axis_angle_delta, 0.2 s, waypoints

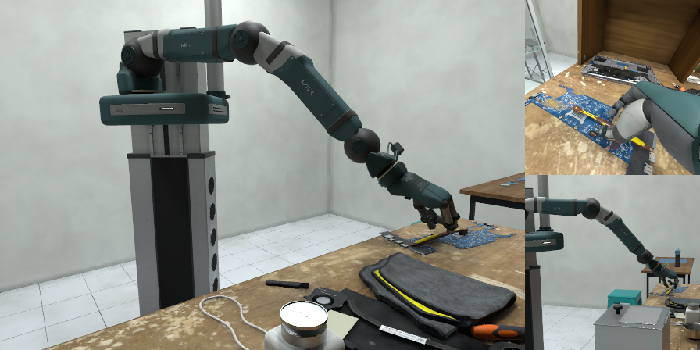R 245 744 34, -32 40 -86, 77 63 0, 14, tips 15 27 125, 15 66 125, 6 44 74. Camera 984 483 254, -98 -16 -15, -16 99 -2

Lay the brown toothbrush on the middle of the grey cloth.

position: 0.0 0.1 -1.5; rotation: 0.31 -0.94 -0.09 0.6; gripper: 1.4; thumb: 0.0 0.0 0.0; index: -0.1 0.0 0.0; middle: 0.0 0.0 0.0
